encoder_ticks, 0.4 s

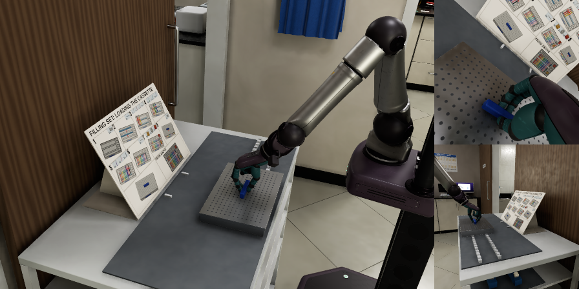R joints -64 30 -20 116 -65 16 100, 423 305 921, 1 -3 -100, 99 16 1, 8, tips 15 36 124, 24 59 125, 7 59 126, -10 43 56, -22 42 51. Torso joints 688. Base. Camera 58 1297 1646, 38 -79 -48, -89 -45 5
1316,2387,1826,3365,1304,2235,3191,8,15,36,124,24,59,125,7,59,126,-10,43,56,-22,42,51,688,0,0,2048

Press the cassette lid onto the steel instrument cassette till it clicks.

1297,2390,1806,3370,1282,2223,3223,0,18,62,112,22,46,120,5,44,119,-10,42,56,-22,41,51,688,0,0,2048
